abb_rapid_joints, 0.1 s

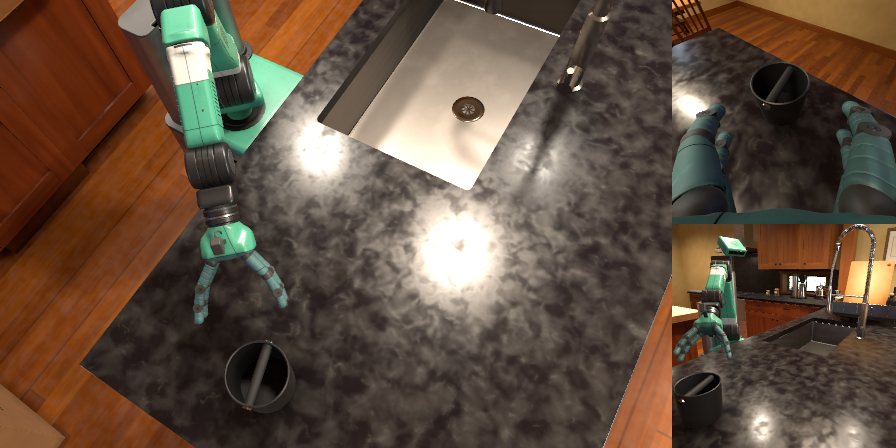R joints 49 14 104 0 6 90, 472 -466 1050, 55 -62 -56, -75 -66 0, 126, tips 18 -74 147, 18 74 147, -18 74 147, -18 -74 147. Torso joints 638. Camera 848 -600 1991, -30 34 -89, 85 52 -9
MoveAbsJ [48.5,14.0,103.6,0.2,6.2,89.9], vmax, fine, tool0;
g_MoveTo 126.1;
Set_thumb [18.4,-73.8,146.7];
Set_index [18.4,73.7,146.7];
Set_middle [-18.4,73.7,146.7];
Set_ring [-18.4,-73.7,146.7];
Set_torso [638.4];

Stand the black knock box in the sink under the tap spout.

MoveAbsJ [48.5,15.8,102.5,-0.2,5.6,90.2], vmax, fine, tool0;
